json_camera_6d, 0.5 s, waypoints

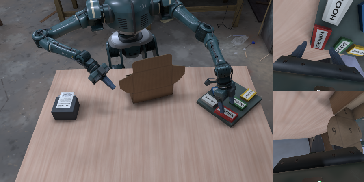R -121 -21 1332, 71 70 5, 58 -62 53, 0. L 455 75 1316, 27 81 52, 71 -53 46, 77. Base. Camera 1896, -6 -69 -72
{"right": {"position": [-0.121, -0.021, 1.332], "rotation": [-0.404, 0.347, 0.846, 0.579, -0.620, 0.530], "gripper": 0.000}, "left": {"position": [0.455, 0.075, 1.316], "rotation": [-0.645, -0.243, 0.724, 0.713, -0.531, 0.458], "gripper": 0.077}, "base": [0.000, 0.000, 0.000]}

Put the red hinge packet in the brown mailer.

{"right": {"position": [-0.121, -0.021, 1.332], "rotation": [-0.404, 0.347, 0.846, 0.579, -0.620, 0.530], "gripper": 0.000}, "left": {"position": [0.462, 0.106, 1.347], "rotation": [-0.646, -0.251, 0.721, 0.714, -0.534, 0.454], "gripper": 0.069}, "base": [0.000, 0.000, 0.000]}
